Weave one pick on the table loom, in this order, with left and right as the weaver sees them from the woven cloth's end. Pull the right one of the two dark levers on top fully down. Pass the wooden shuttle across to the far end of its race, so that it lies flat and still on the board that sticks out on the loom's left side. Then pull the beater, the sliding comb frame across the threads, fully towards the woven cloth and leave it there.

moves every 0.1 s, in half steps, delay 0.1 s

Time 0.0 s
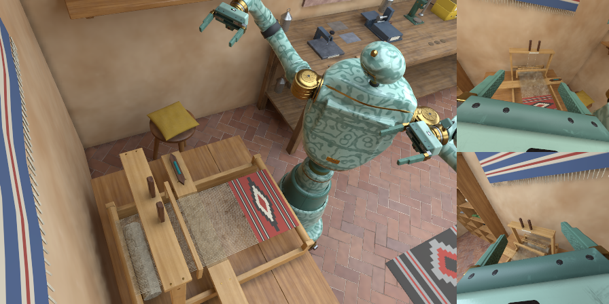C553 R502659488450525417414496551110e565697569 L645681401407531483485508599110e748711391

hold
R497492483495496497500
R491482455485488495500
R484470420471478490500
R478458391460472487500
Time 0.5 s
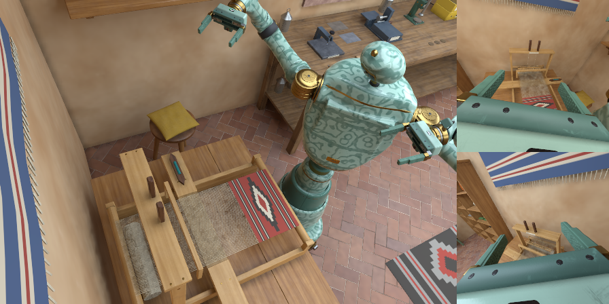C553 R501655479458518411410504543110e557698564 L645681401407531483485508599110e748711390

R479450376453468483500
R485444369448466479500
R488440371446466473500
R491436375445468471500
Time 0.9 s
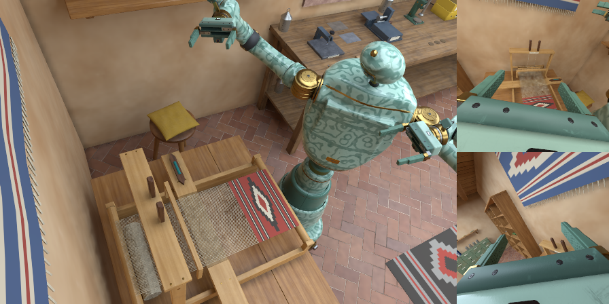C553 R497644453481490402406530515110e536703545 L645681401407531483485508599110e748711390

R492436382445470468500
R494436387445470463500
R494438396446472460500
R492438404447476458500
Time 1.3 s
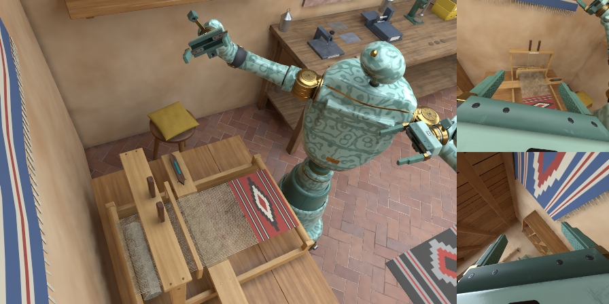C553 R495633432494460408415550484110e527706527 L645681401407531483485508598110e748711390

R491440415448478456500
R488444420450478453500
R484452429452480449500
R483456436453482447500
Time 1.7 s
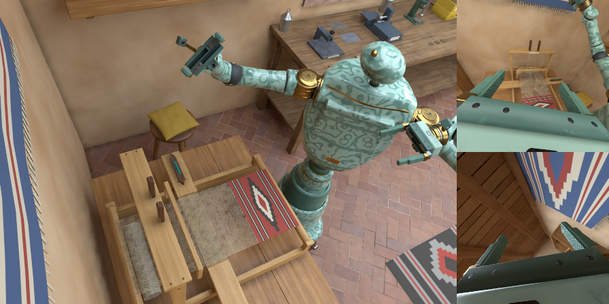C553 R493621414491433426439562450110e522709502 L645681401407531483485508598110e748711390

R482462442453484445500
R479468447454486444500
R479478454458488441500
R479484458461488440500
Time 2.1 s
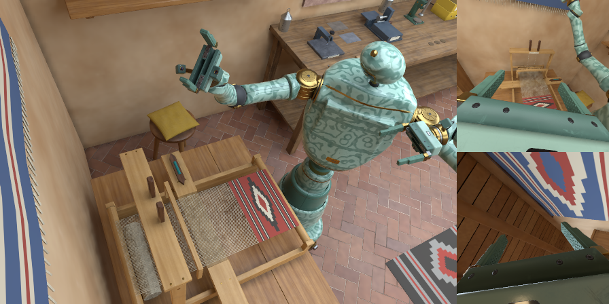C553 R488614400466420451475558423110e529713468 L645681400407531483485508599110e748711390

R480490463462490437500
R481500466465492436500
R485508472470494434500
R487516476473494433500
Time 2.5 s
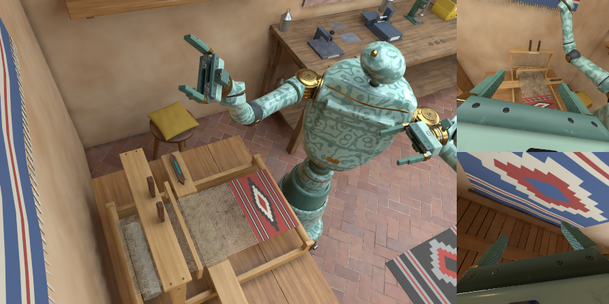C553 R484614393435432466504542409110e544710446 L645681400407531483485508599110e748711390

R493522483477494430500 L501498503
R499528488479496429500
R507534495487496428500
R513540502491496428500
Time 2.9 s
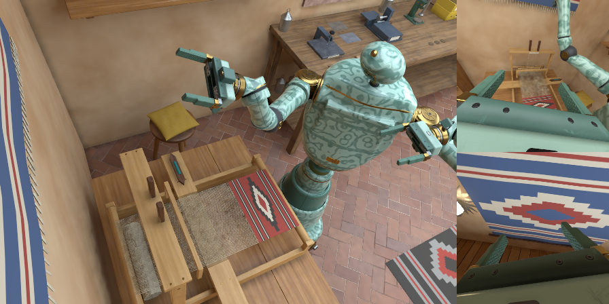C553 R483619389413461470522524405110e556702437 L645681401407531483485508599110e748711390

R521546511496496427500
R530548521501494427500
R538548530506492429500
R541548538512488432500
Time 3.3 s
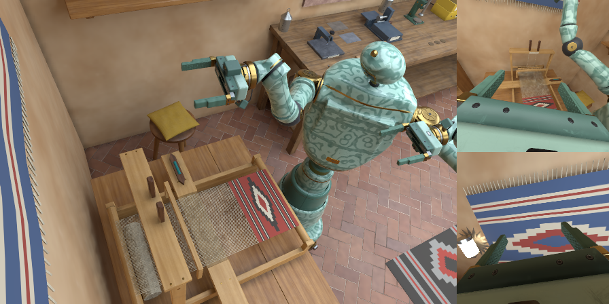C553 R488628392406508466535507406110e569687433 L645681400407531483485508599110e748711390

R541540538513488442500
R532528534512490459500
R521516521508494475500
R506508510
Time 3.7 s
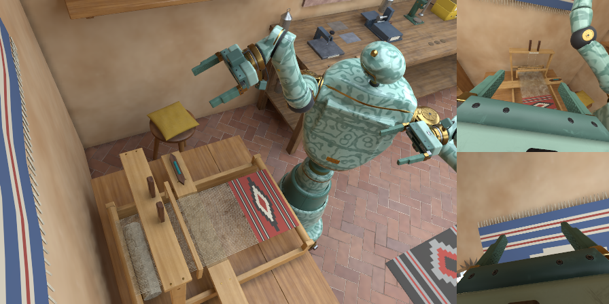C553 R496636399419544461544500410110e576673438 L645681401407531483485508599110e748711390

R501502503502500496500
hold
hold
hold
hold
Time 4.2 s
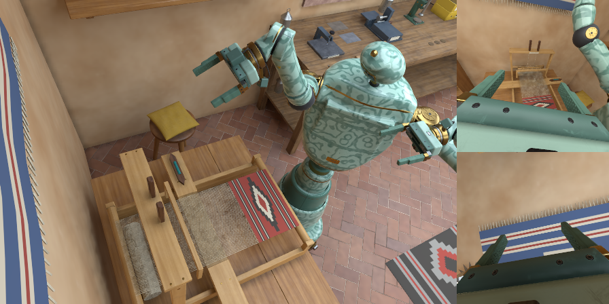C553 R496636399420545461544500410110e576672438 L645681401407531483485508599110e748711390

R498498504
hold
hold
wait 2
R499504502 L500504500
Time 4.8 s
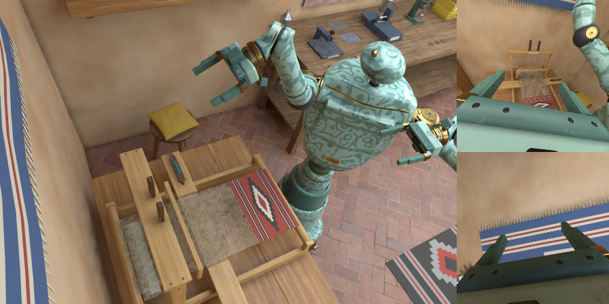C553 R496636399420545461544500410110e576672438 L645681401407531483485508599110e748711390

R500512500e499512497 L500512500e501512498
R500520500e499520497 L500520500e499518497
R500526500e500528496 L500526500e500526496
R500530500e501532494 L500530500e498530495
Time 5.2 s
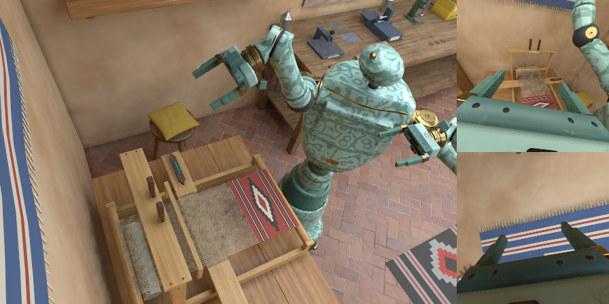C553 R496640399420545461544500410110e576674438 L645684400407531483485508599110e748714390

R500538500e500540491 L500538500e499538493
R500546500e502548487 L500546500e499544493
R501552498e502554483 L500552500e501548494
R501554498e503558481 L500554500e501550494
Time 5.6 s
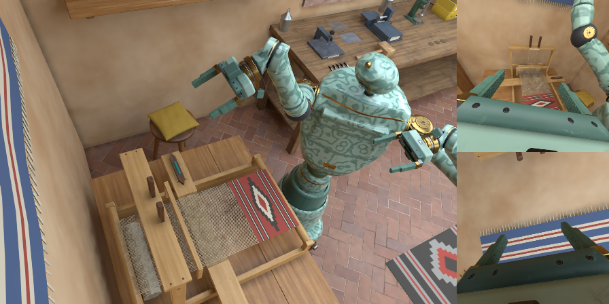C553 R496649399420545461544500410110e576683436 L645693400407531483485508599110e748721389

R500552500e502554483 L500550500e500548491
R499548502e501550485 L500548500e498546490
R499544502e499546488 L500544500e496544489
R500544500e499544488 L500542500e495542488
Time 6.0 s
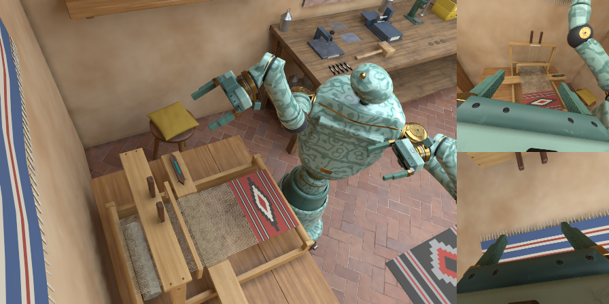C553 R495661398420545461544500410110e576697431 L645705400407531483485508598110e748734387

R500548500e500548487 L499546502e496544489
R500548500e501550485 L499548502e496546489
R500544500e500544487 L500544500e495542488
R502542501501500498500e500544487 L500542500503500499500e496542487
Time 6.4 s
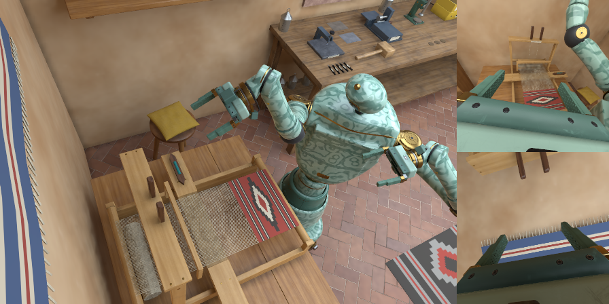C553 R495670398420545461544500410110e577705429 L645714400407531483485508598110e747741385

R502538501e499540488 L502538501e495538488
R499536502e500538487 L499536502500500500500e497534487
R499540502e501540485 L499540502e498536490
R500534500e499536488 L500534500e496532489
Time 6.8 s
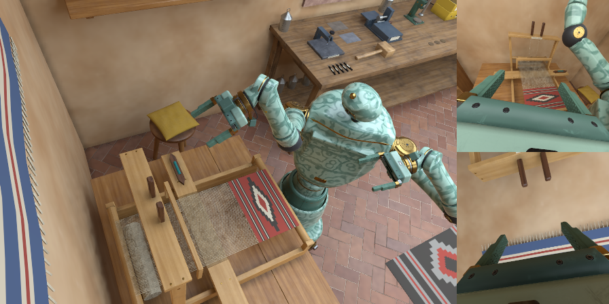C553 R495678398420546461544500410110e577713426 L645723400407532483485507599110e746749383

R500534500e499536488 L500534500e496534487
R500538500e500540487 L500536500e496536487
R500540500e501542485 L500538500e496538487
R500538500e501540485 L502538501e496536487
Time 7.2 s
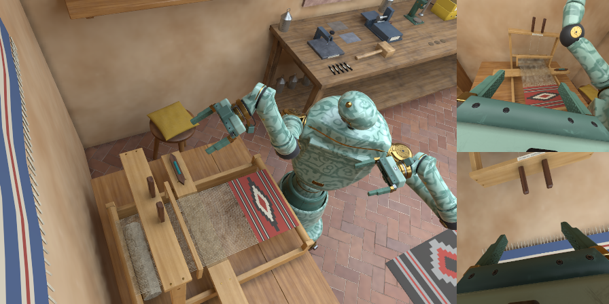C553 R495687398420546461544500410110e577724423 L645731399407532483485507599110e745758379

R499538502e501540485 L501540503e496536487
R499536502e500538487 L499536502e494534486
R499536502e500536487 L500534500e494532486
R501540503e499542484 L499540502e496536485
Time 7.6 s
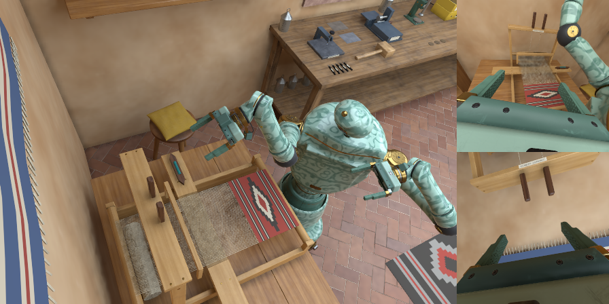C553 R495695398420546461544500410110e577732420 L645739399407532483485507599110e744765376

R502540501e499542484 L500540500e496534485
R500540500e499542484 L500540500e495536484
R499542502e500542482 L500544496503500499500e495540484
R501540503e502540483 L496548489e495544484
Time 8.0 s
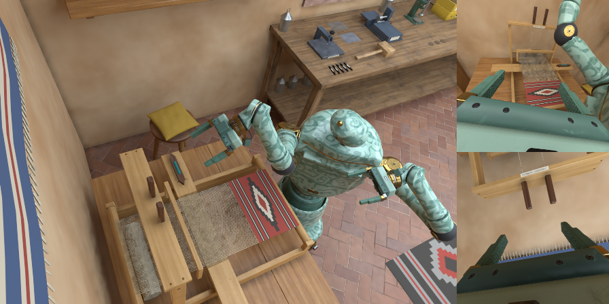C553 R495704398420546461544500410110e576741416 L645748399407532483485507599110e743773373

R502542501e500542482 L493554483505502498500e496552482
R502542501e500544482 L491558478505502498500e494556481
R499542502e500542482 L490560475505500498500e492560480
R500540504e500540482 L493558479505500498500e492556480
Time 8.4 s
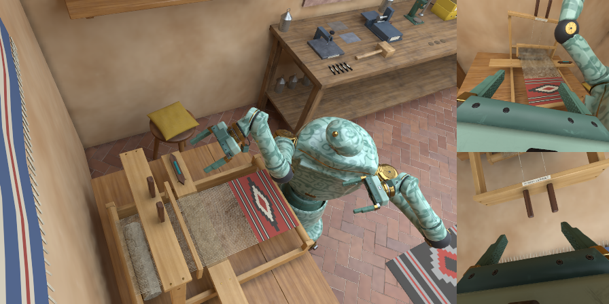C553 R495713398420546461544500410110e576749412 L643761394407534485485503599110e742785369

R502540505e500540482 L493558479508500497500e492556480
R501540503e500540482 L492558476508500497500e492558480
R501538503e499536484 L492556476505500498500e494554481
R502530505e500532487 L494548481505500498500e492548480
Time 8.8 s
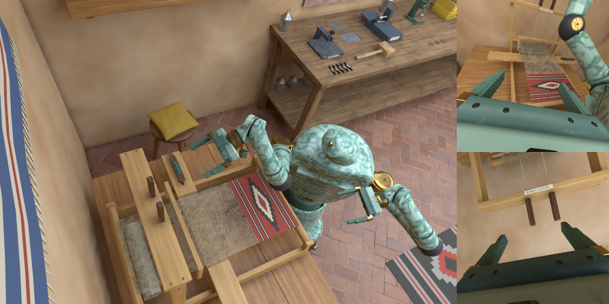C553 R495722398420546461544500410110e576757409 L641773389408536487485499599110e741796365

R501524507e498526490 L496538487e488538479
R502516505499500502500 L496526489503500499500e492530485
R502510505 L498516495e496516494
R504500506
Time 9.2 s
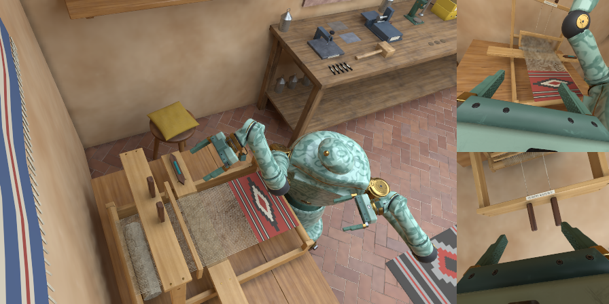C553 R496725399420545461544500410110e576761407 L640779386408537488485497599110e739803362

hold
hold
R498502499
hold
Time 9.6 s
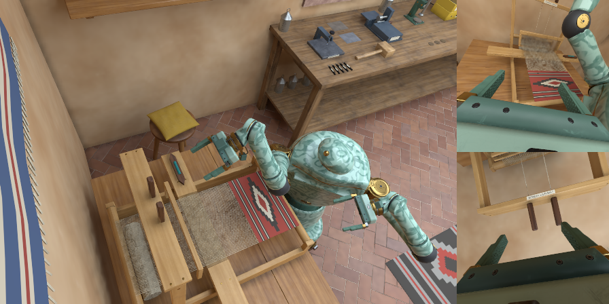C553 R496725399420545461544500410110e576762407 L640779387408537488485497599110e739803362

R494500499500500500489 L500500500
R471500490
R444502479500500500475
R416504467
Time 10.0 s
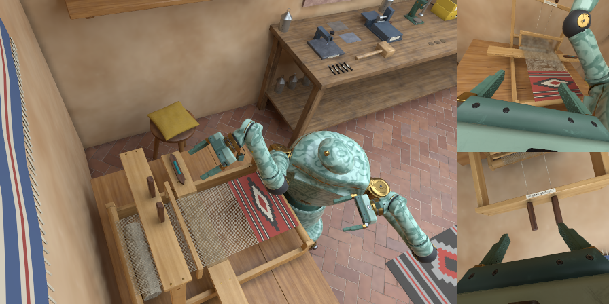C553 R490725397420546461544500410080e572761408 L641779386408537487485497599110e739803362

R401504462498500499483
R395506459
R400510459499500502490
R411522460
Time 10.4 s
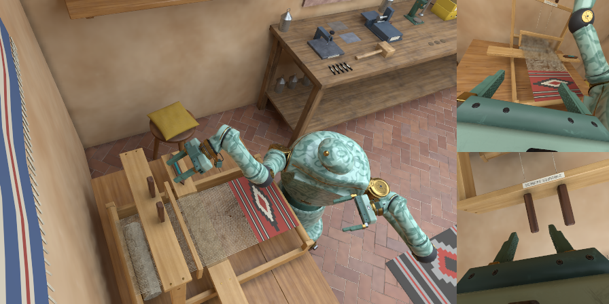C553 R469727388420547462543500410053e556759417 L640779386408537487485497599110e739803362

R421528465499498502495
R435528470
R453522479
R477510488
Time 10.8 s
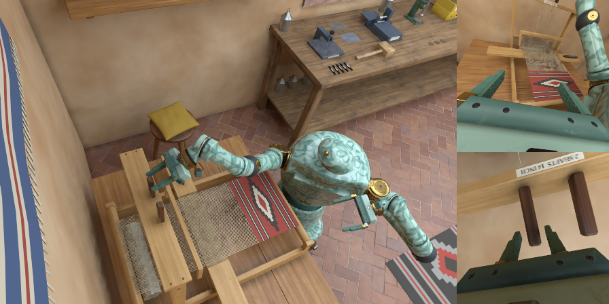C553 R456733382420547461544500410048e547759424 L640779386408537488485497599110e739803362

R493502496
hold
hold
hold
hold
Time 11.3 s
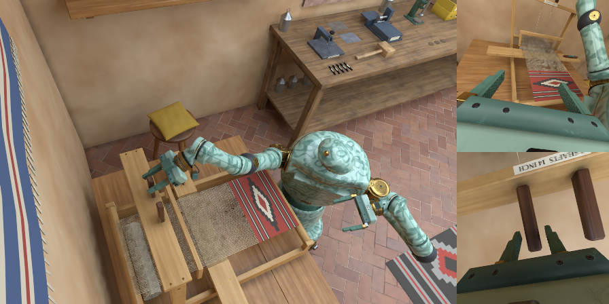C553 R454734381420546461544500410048e545759427 L640779386408537488485497599110e739803362

hold
R502498501
hold
hold
R502498501500500500470
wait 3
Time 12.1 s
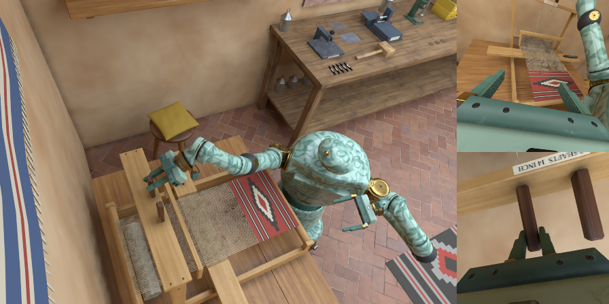C553 R454734381420546461544500410024e545759427 L640779386408537488485497599110e739803362

hold
R514498507499500502492
R536500518
R557506529
R570518535
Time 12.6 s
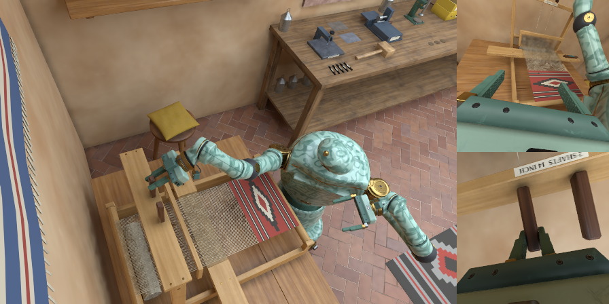C553 R458734383419544461544500410024e551765416 L640779386408537488485496599110e739803362

R570534535
R566546533501500494500
R555558528502500492504
R547568523501500494492
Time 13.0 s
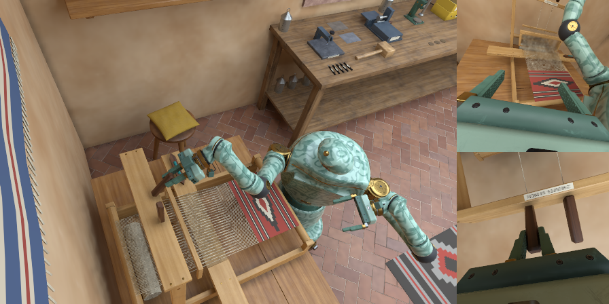C553 R470739389419543461544501410024e560772407 L640779386408537488485497599110e739803362

R533570519
R521564513
R510544507
R503524504
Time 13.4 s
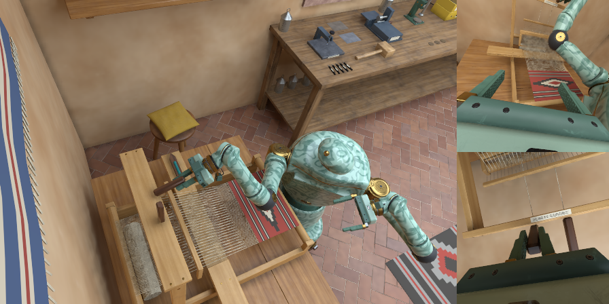C553 R477751392419543461543500410024e567783400 L641779386408537488485497599110e739803362

hold
hold
R499506502500500496526
hold
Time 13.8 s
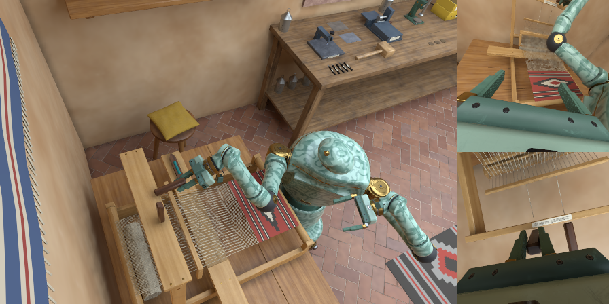C553 R478754392419544461544500410024e568784399 L641779386408537488485497599110e739803362

hold
hold
R504498504500500500504
R522500518
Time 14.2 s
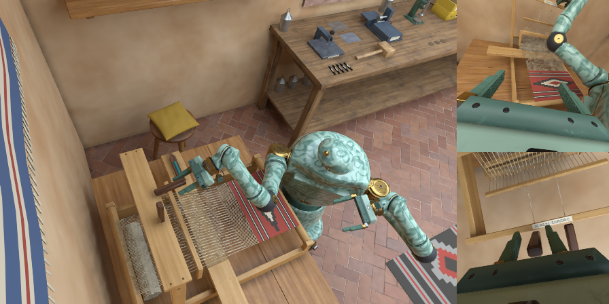C553 R478754392420545461544500410050e568784399 L640779386408537488485497599110e739803362

R543500535500500500506
R561504557
R561516571502498496507
R535540578502496492500
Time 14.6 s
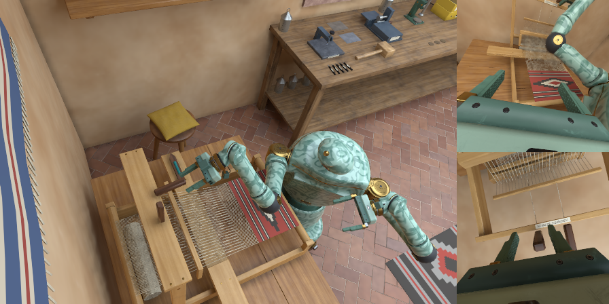C553 R487755401420545460544500410067e575783398 L640779386408537488485497599110e739803362

R505562579501496489506
R481574578500494487500
R474576574502494487505
R473574576502494487500
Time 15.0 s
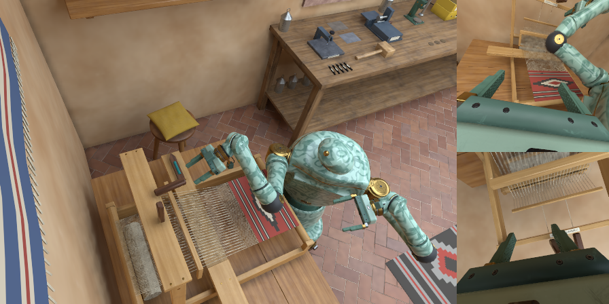C553 R489766415424550458547497412073e573782399 L640779386408537488485496599110e739803362

R474574574502494487506
R472576573500494487500
R472576573499494488506
R474574574501494489500
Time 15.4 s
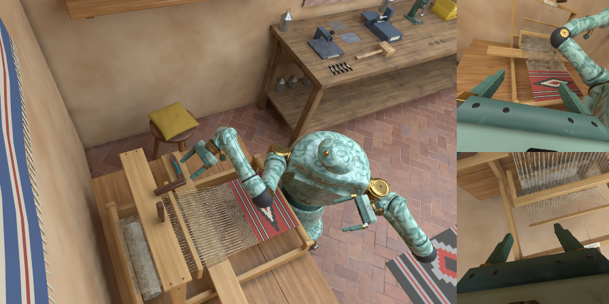C553 R482784432432557454552493415090e559779404 L640779386408537488485497599110e739803362

R474574574502494487506
R472574573502494487500
R472574573502494487506
R474574574501496489500
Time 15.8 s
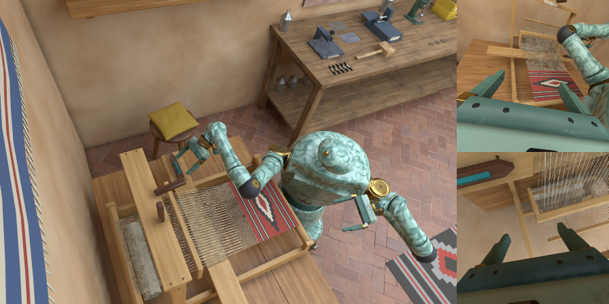C553 R476800447439563451555489417102e544778414 L640779386408537488485497599110e739803362

R474574574501496489505
R475572572501494489500
R475568568501494489503
R481554555500496491500
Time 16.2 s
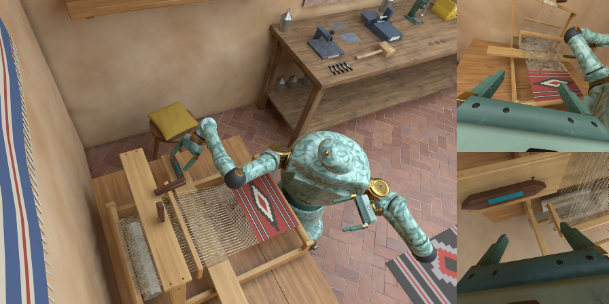C553 R471814460446567449557485420107e534780423 L640779386408537488485496599110e739803362

R488538538501498494500
R495516520
hold
hold
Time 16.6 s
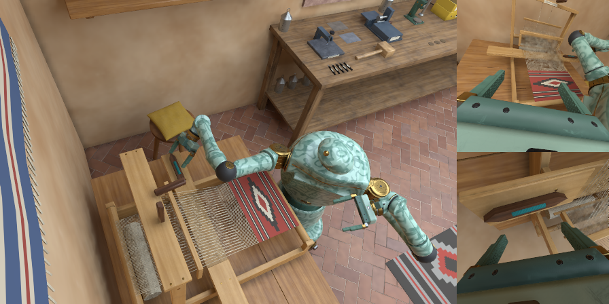C553 R468823469450569448559482421110e526783432 L640779386408537488485497599110e739803362

hold
R499524502500498500500
R497548501500496500500
R497556501500496500500
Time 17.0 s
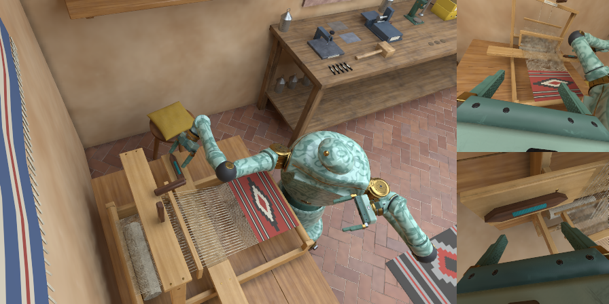C553 R468824469450569448559483421110e526784432 L641779386408537488485497599110e739803362

R500546500
R502526501
hold
hold
